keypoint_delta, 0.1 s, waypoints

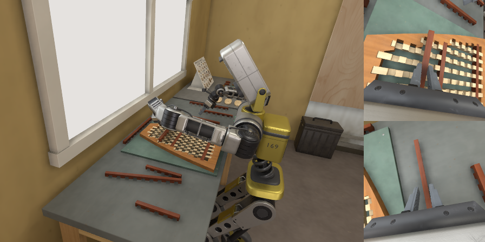R 184 607 1470, -47 87 18, 36 0 93, 25. L -30 606 1211, 36 82 45, 92 -24 -31, 15. Base. Camera 670, 3 42 91, 100 -8 0

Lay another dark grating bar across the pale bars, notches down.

R500508500 L499508497487503504514496495 B499500500
